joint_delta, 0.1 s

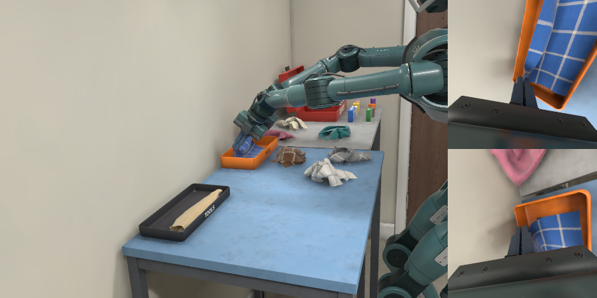R joints 91 15 -120 53 -109 49 148, 721 -187 73, 59 -18 -79, -80 -1 -60, 2. L joints 82 2 -98 49 57 -56 -31, 701 24 79, 61 0 -79, -79 1 -61, 2. Torso joints 373. Base. Camera 124 1398 499, 40 -87 -28, -92 -40 -7

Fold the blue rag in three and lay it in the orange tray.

R499511501519505506502498 L499507491518505495511498 B500500500
